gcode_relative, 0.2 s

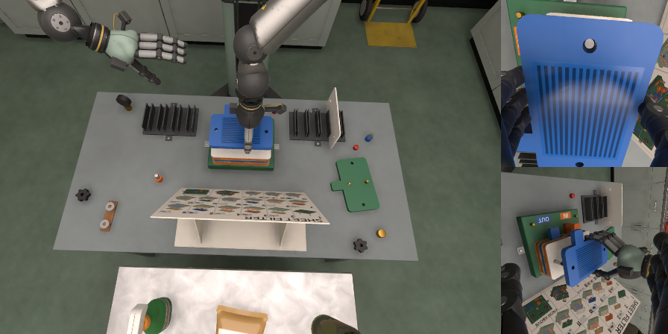R 489 -194 330, -11 76 -64, 0 64 77, 126, tips 0 -76 145, 23 74 147, 0 74 147, -23 74 147. L 580 27 177, -1 -2 -100, 100 1 -1, 104, tips 0 62 146, 23 -60 147, 0 -60 147, -23 -60 147. Base. Camera 987 32 906, -37 1 -93, -4 100 3

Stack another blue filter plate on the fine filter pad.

T2 G91 G1 X-0.1 Y-0.1 Z-8.5 A0.0 B0.0 C0.0 S89.2
